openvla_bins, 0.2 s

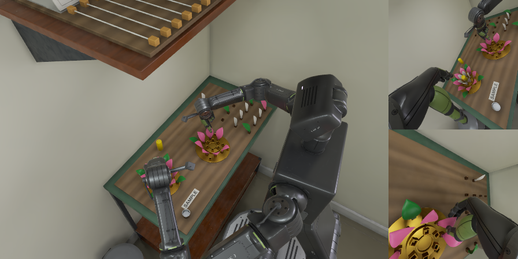R 81 -5 1429, 40 74 54, -20 -50 84, 19, tips 16 29 124, 24 63 125, 7 64 125, -10 41 60, -22 41 54. L -113 178 996, 4 63 78, 31 73 -61, 96, tips 15 12 123, 21 -106 124, 4 -106 125, -13 -107 122, -28 -104 102. Base. Camera 1192, -4 -63 -78

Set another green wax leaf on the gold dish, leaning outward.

126 111 127 128 128 128 48 128 128 128 127 128 128 128 128 128 128 128 130 128 127 129 128 128 128 128 128 128 255 128 128 128 128 128 128 128 128 128 128 128 128 128 128 128 128 128 128
